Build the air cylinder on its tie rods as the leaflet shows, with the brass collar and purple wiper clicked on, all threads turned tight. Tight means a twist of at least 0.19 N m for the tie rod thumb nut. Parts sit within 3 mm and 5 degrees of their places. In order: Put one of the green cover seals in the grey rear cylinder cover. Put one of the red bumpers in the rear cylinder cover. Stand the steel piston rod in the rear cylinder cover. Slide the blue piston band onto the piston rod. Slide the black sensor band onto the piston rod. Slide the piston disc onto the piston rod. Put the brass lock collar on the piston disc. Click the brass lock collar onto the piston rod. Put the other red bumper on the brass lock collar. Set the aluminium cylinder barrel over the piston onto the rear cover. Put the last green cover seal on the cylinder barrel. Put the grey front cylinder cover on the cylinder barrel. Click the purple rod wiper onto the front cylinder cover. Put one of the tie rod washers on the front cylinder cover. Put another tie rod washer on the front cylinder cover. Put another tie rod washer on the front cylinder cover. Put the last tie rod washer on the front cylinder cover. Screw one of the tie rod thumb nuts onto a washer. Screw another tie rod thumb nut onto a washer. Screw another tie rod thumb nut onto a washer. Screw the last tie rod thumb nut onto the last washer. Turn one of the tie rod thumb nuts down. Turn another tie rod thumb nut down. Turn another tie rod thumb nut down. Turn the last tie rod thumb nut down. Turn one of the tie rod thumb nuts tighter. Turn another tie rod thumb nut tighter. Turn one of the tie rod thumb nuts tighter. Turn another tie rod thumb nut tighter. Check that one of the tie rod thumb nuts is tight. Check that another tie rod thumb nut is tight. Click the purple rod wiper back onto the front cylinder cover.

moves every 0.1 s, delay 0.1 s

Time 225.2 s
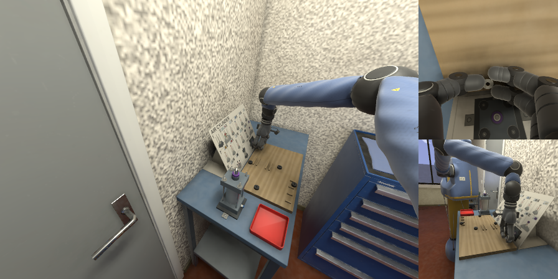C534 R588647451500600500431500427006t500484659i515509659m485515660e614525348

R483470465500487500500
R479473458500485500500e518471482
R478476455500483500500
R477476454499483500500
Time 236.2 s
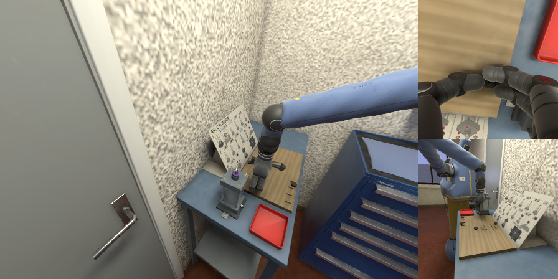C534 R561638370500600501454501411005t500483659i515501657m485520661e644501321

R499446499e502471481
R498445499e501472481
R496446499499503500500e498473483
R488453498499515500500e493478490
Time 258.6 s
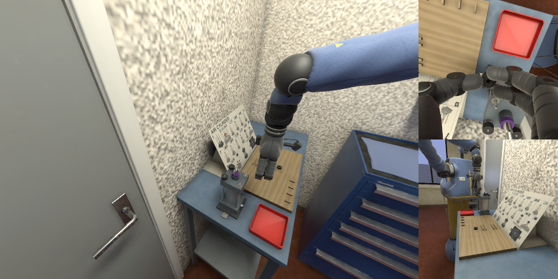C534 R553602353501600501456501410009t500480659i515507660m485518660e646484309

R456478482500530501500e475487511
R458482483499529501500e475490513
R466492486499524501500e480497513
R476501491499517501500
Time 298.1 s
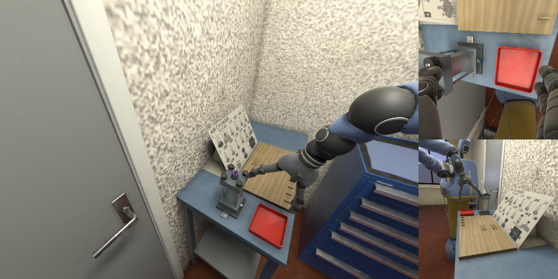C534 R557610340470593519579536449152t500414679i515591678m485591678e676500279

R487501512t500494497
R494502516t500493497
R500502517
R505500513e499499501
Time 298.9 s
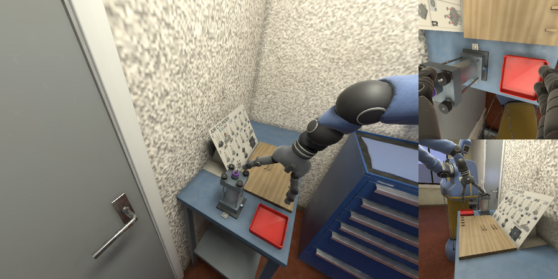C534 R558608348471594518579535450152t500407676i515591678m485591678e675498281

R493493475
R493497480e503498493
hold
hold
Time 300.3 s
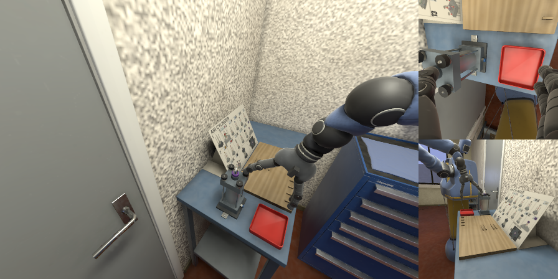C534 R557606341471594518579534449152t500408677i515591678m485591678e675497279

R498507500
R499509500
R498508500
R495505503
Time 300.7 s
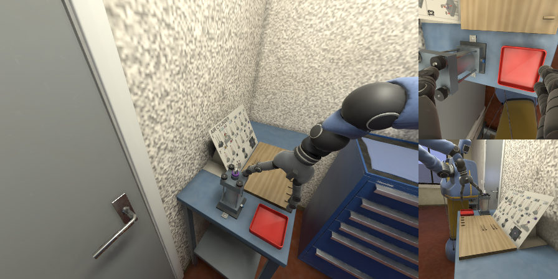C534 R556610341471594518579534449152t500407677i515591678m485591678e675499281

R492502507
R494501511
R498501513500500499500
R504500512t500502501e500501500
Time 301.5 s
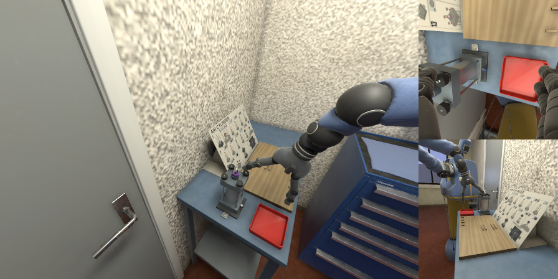C534 R560611348470594519579535450152t500406675i515591678m485591678e676501280

R508499488
R502499485t500504502
R497499484
R492499487
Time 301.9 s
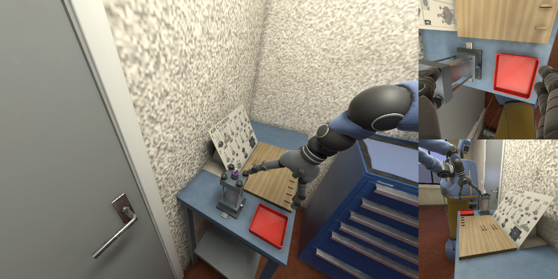C534 R562610343470594519579535449152t500410677i515591678m485591678e679502276

R488499489
R488493494e494491503
R490486498t500498500
R491487502t500497499
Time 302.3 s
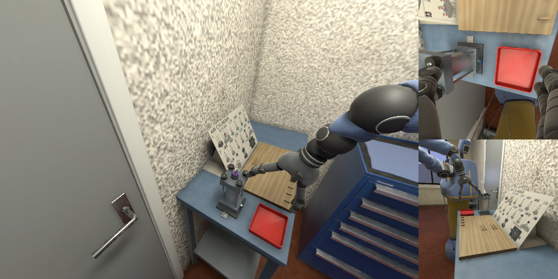C534 R558608340471594519579535449152t500411678i515591678m485591678e676498277

R492493503
R495497502
R497498501t500499499
hold
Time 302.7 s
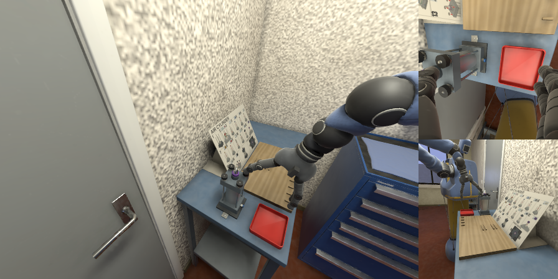C534 R557606341471594518579534450152t500409677i515591678m485591678e675497279

hold
R499504499
R499508499
R499510499
R499509499
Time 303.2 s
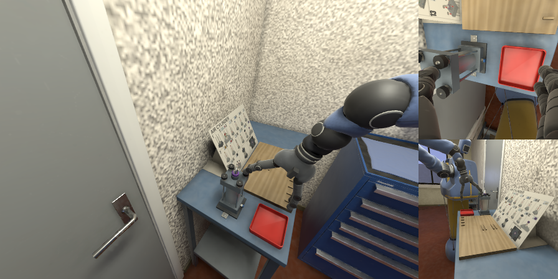C534 R557609341471594518579534450152t500408676i515591678m485591678e675499280

R499505499
R499502499t500501501
hold
Rt500503502
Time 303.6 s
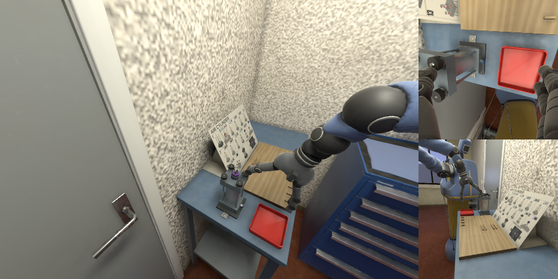C534 R557611341470594519579535450152t500405675i515591678m485591678e676500280

Rt500504502
R497500501
R494500504t500505502
R493501509
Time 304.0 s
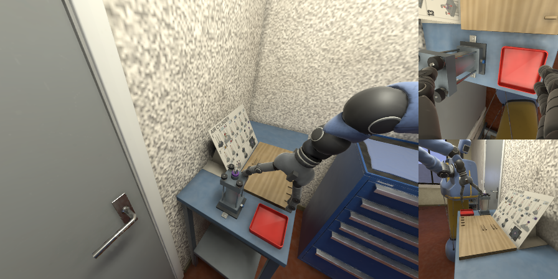C534 R557610341470593519579536450152t500406676i515591678m485591678e676500280

R495501512e493495510
R499501511t500504502
R500501506
Rt500505502
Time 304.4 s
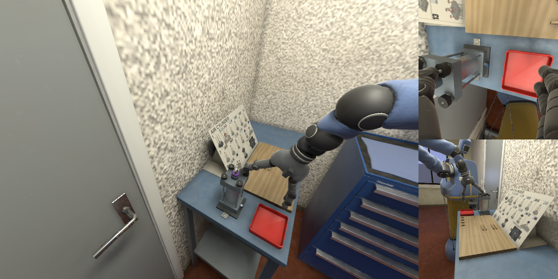C534 R555611345470593519579536450152t500407676i515591678m485591678e674499283

hold
hold
R503501504
R508501507t500505502
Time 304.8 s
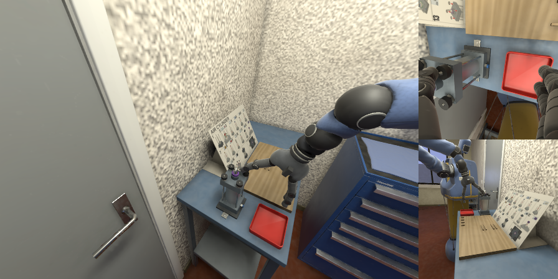C534 R555611346470593519579536450152t500407676i515591678m485591678e674500283

R512501504
R512501499
R507500497t500506502
R502500497
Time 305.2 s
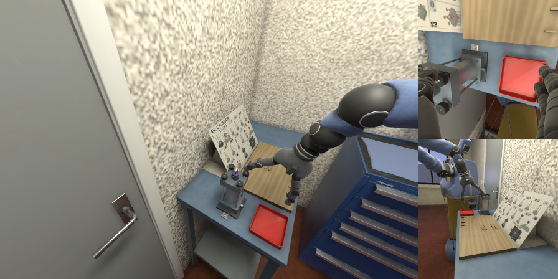C534 R560611348470593519579536450152t500407676i515591678m485591678e677501280

hold
Rt500506503
R499500498
R503501494
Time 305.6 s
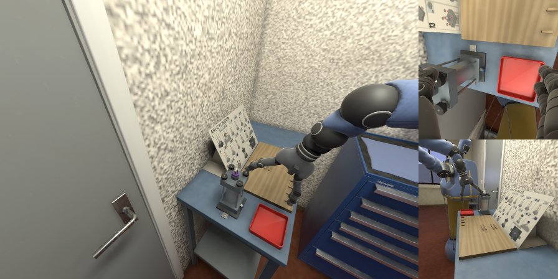C534 R561611347470594519579535449152t500407676i515591678m485591678e677502280

R505501489
R503501485t500507503
R499499485
R496492488t500507502e498492495
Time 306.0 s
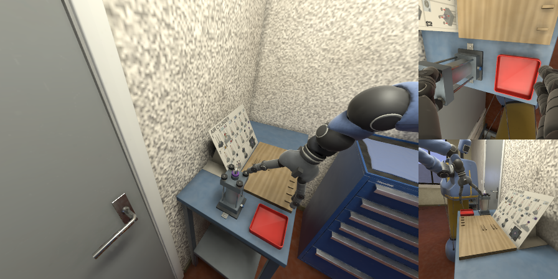C534 R562611344470593520578536449152t500408677i515591678m485591678e679503276

R493485491
R486486496t500498499
R482492499t500494498
R487497500
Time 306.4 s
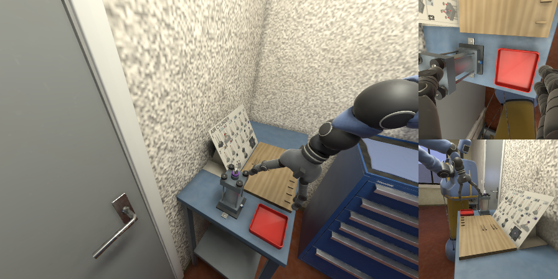C534 R559606341471594519579535450152t500413678i515591678m485591678e676497278

hold
R499499499
hold
hold
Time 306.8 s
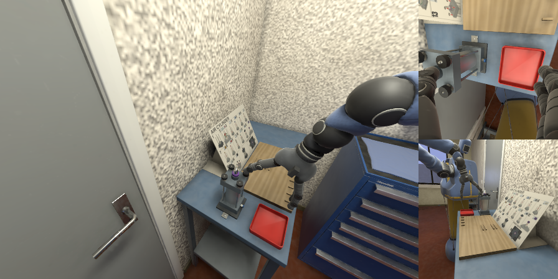C534 R557606341471594519579534450152t500409677i515591678m485591678e675497279

hold
hold
R498499500
hold
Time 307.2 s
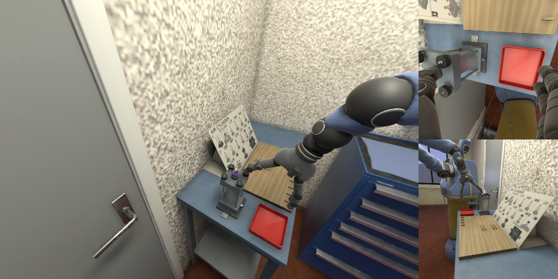C534 R557606341471594519579534450152t500409677i515591678m485591678e675497279

hold
hold
R499503499
R499508499
R499511499
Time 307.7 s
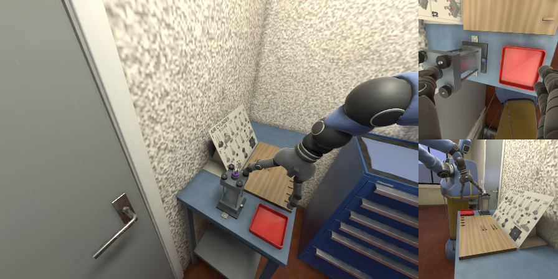C534 R557608341471594518579534450152t500409677i515591678m485591678e675498280

R498511500
R495506503e498502505
R492503507
R493502511
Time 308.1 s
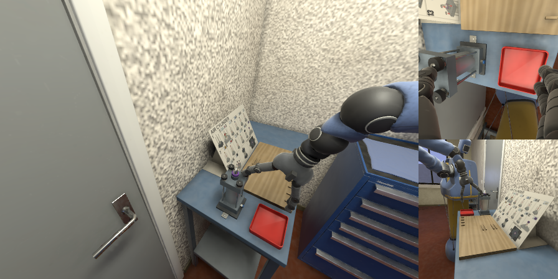C534 R556611342470593519579536450152t500406676i515591678m485591678e674499283

R498501513t500503501
R505501513t500504502
R509499510
R509491505t500505502
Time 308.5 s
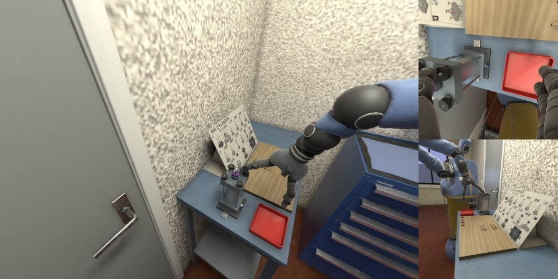C534 R556611347470593519579536450152t500405675i515591678m485591678e674500284

R505483498t500505502
R497485485e502491488
R492492474t500499500
R493497480t500498499
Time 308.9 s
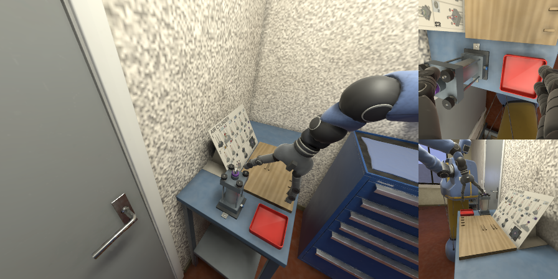C534 R557607344471594519579535450152t500410677i515591678m485591678e675497279

R497499492
hold
hold
R498504499
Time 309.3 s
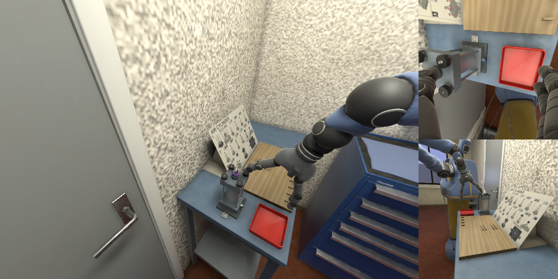C534 R557606341471594519579534450152t500408677i515591678m485591678e675497279

R498509499
R499512499
R499511500
R495507503
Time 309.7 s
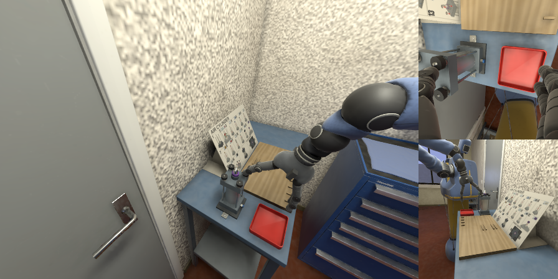C534 R557610341471594518579534450152t500408676i515591678m485591678e675499281

R492504508
R493502512t500504502e491496512
R498502514
R505502512t500505503
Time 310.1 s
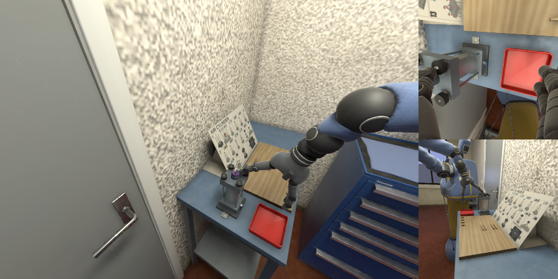C534 R555611344469593519579536450152t500405675i515591678m485591678e674500284

R509499510t500506503
R509490505t500508504
R505482498t500508503
R498484485t500506502
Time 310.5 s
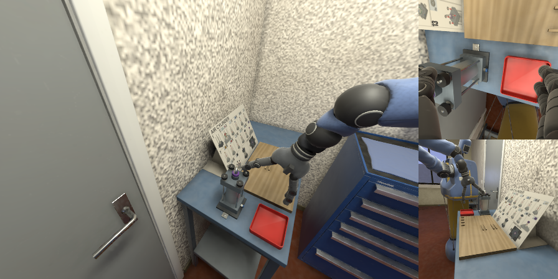C534 R558610348470594519579535450152t500407676i515591678m485591678e675500282

R492492475t500499499e500493491
R493497480t500496498e501496493
R496498492
hold
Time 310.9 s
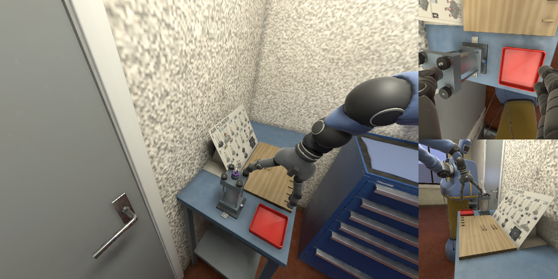C534 R557606341471594519579535450152t500409677i515591678m485591678e675497279

hold
R499499499
hold
hold
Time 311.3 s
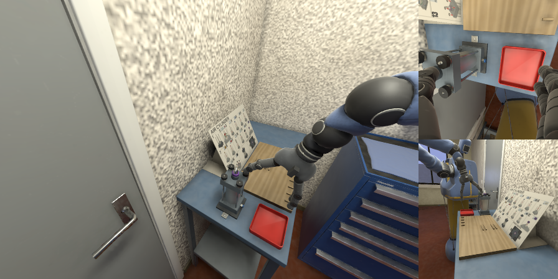C534 R557606341471594519579534450152t500408676i515591678m485591678e675497279

R499499498
hold
hold
hold
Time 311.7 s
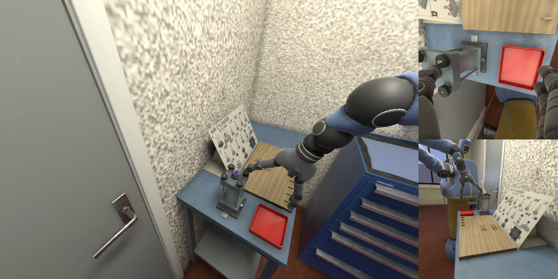C534 R557606341471594519579534450152t500408676i515591678m485591678e675497279

R500487500500489499500
R501477502500477499500
R495475509500470500500e498495499
R487482517499469500500e487491516
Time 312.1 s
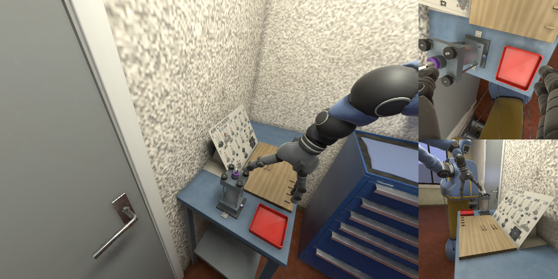C534 R556600342467594510590534473152t500408676i515591678m485591678e675495278

R481490523499468500500e478489530
R478498525499468500500
R477502525500468500500
R477505524500468500500
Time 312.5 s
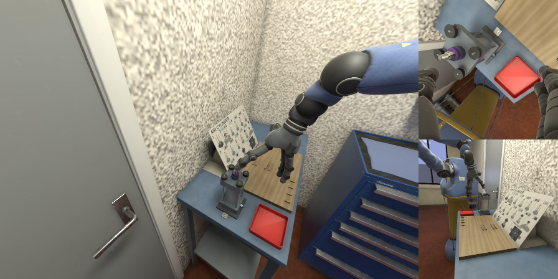C534 R550598351466594495593534511152t500408676i515591678m485591678e667491288

R477507523500468500500e460489541
R477509522500468500500e455487541
R477509522501468500500e451487540
R478510521501469500500
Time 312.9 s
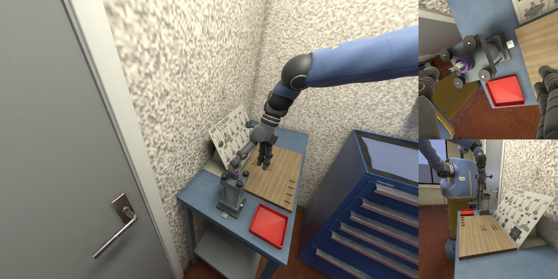C534 R541601360472594480577535553152t500408676i515591678m485591678e649486306

R480511518501472499500
R483510514501476499500
R490506507500486500500
hold
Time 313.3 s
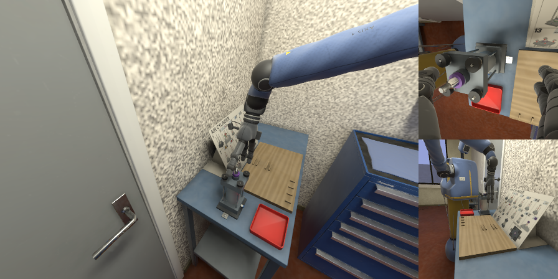C534 R534606367482594470551535579152t500408676i515591678m485591678e627481321

R500499499501500500500
hold
hold
R497503500
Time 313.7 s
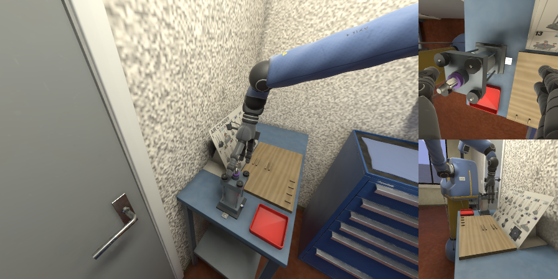C534 R533606368481594471550534579152t500408676i515591678m485591678e627481321

R498507501
R499508501
R498507500
R494504496
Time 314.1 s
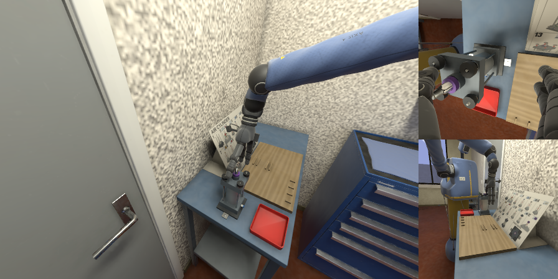C534 R533609368481594471550535579152t500407676i515591678m485591678e627482323

R490502492
R486501493t500503502
R484501498
R485501505t500504502
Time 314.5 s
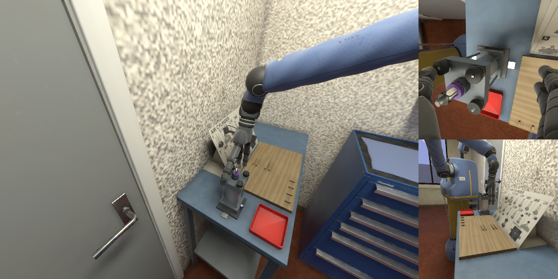C534 R529610367481594470550535579152t500405675i515591678m485591678e625484325

R488501510t500505502
R494500514t500506503
R500500514t500507503
R506500512
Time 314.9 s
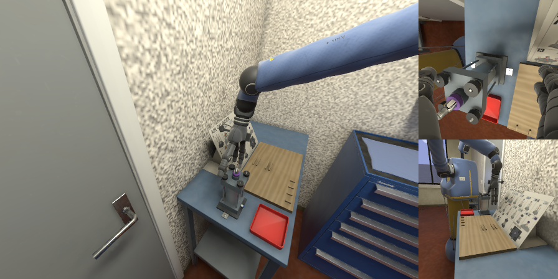C534 R526610371481594470550535579152t500405675i515591678m485591678e621484327

R511500509t500508503e500497498
R513500503t500508503
R514500497
R512500492
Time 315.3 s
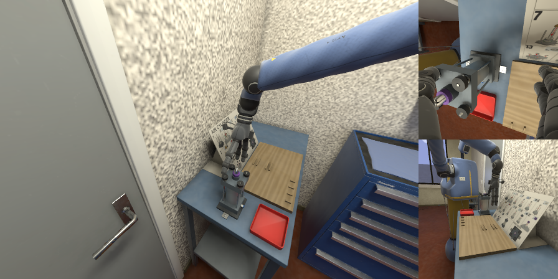C534 R531610374481594470551535578152t500409677i515591678m485591678e622483326

R508501488t500504502
R503501484t500502501
R498502482t500500501
R491502483t500497499
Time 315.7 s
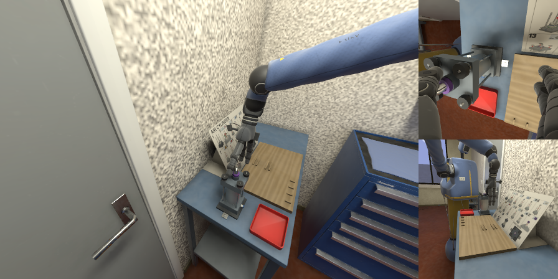C534 R534609369480593469551537578152t500414679i515591678m485591678e627483323

R486503486t500496498
R482503492t500493497
R481503499t500496498
R484501506
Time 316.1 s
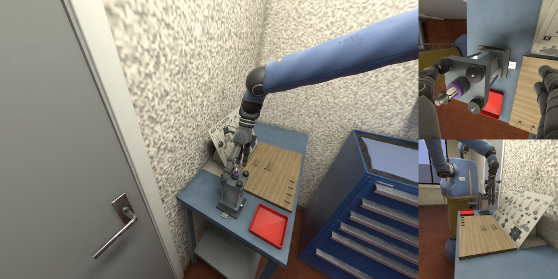C534 R529610367481593470549536579152t500406676i515591678m485591678e624483325

R489501510t500502501
R495500513
R501500514t500505502
R506499512t500506503
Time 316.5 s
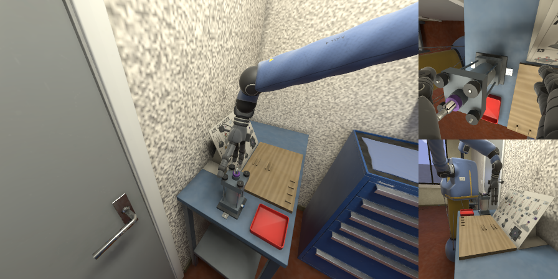C534 R527610372481594470550535579152t500404675i515591678m485591678e621484327

R510499509
R513500503t500507503
R514500497t500507503
R512500491t500507503
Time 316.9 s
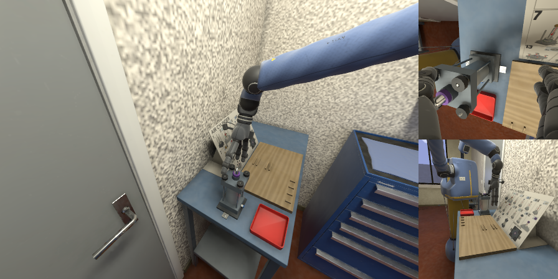C534 R531610374481594470551535578152t500406676i515591678m485591678e622484326

R508501488t500507503
R503501485
R498502484
R492502485
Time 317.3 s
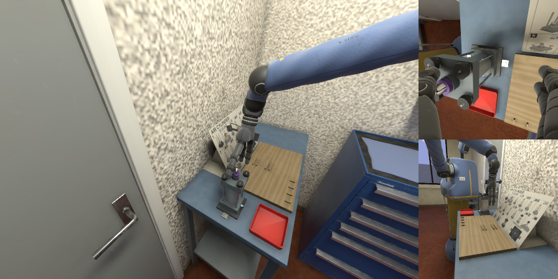C534 R534610370480593470551536578152t500410678i515591678m485591678e626484324

R487503487t500502501
R483503493
R482502499t500503501e487498507
R484502506
